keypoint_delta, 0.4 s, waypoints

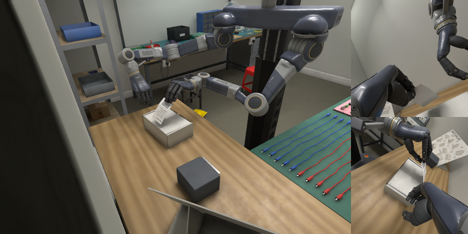R -195 498 972, -5 98 18, 60 17 -78, 26, tips 15 26 124, 21 68 126, 4 67 125, -13 68 122, -28 70 109. L -71 447 857, -61 56 -56, 42 83 37, 0, tips 16 -34 124, 20 -46 124, 4 -46 125, -13 -47 122, -28 -49 109. Base. Camera 637, -4 54 84, 100 7 0

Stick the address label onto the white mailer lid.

R498503489501499500500500500t500500499i500500499m500501500r500501500l500500500 L472501526504500496505500496t501493498i499505498m500502499r500500500l500500500 B500500500
